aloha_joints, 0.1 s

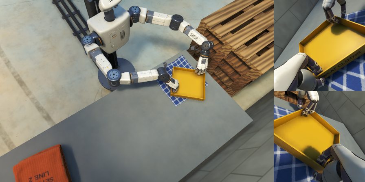R joints 90 11 -92 68 76 -54 25, 670 67 830, 0 0 -100, 79 61 0, 17, tips 16 29 124, 21 59 126, 4 62 125, -13 57 122, -27 62 110. L joints 84 41 -76 48 107 -69 -51, 711 326 830, 1 0 -100, -61 79 0, 7, tips 15 -35 125, 21 -55 126, 4 -59 126, -12 -57 122, -28 -61 109. Torso joints 531. Base. Camera 881 -526 2006, -28 29 -91, 68 73 2
[1.459, 0.714, -1.326, 0.840, 1.875, -1.198, -0.882, 0.07, 0.015, -0.035, 0.125, 0.021, -0.055, 0.126, 0.004, -0.059, 0.126, -0.012, -0.057, 0.122, -0.028, -0.061, 0.109, 1.576, 0.184, -1.598, 1.190, 1.326, -0.949, 0.433, 0.18, 0.016, 0.029, 0.124, 0.021, 0.059, 0.126, 0.004, 0.062, 0.125, -0.013, 0.057, 0.122, -0.027, 0.062, 0.110, 0.531, 0.000, 0.000, 0.000]

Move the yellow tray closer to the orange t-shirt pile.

[1.459, 0.715, -1.326, 0.841, 1.875, -1.198, -0.882, 0.00, 0.015, -0.041, 0.124, 0.021, -0.051, 0.125, 0.004, -0.053, 0.125, -0.012, -0.051, 0.122, -0.028, -0.055, 0.109, 1.576, 0.184, -1.598, 1.190, 1.326, -0.949, 0.433, 0.10, 0.015, 0.033, 0.124, 0.021, 0.053, 0.126, 0.004, 0.058, 0.125, -0.013, 0.051, 0.122, -0.027, 0.056, 0.110, 0.531, 0.000, 0.000, 0.000]
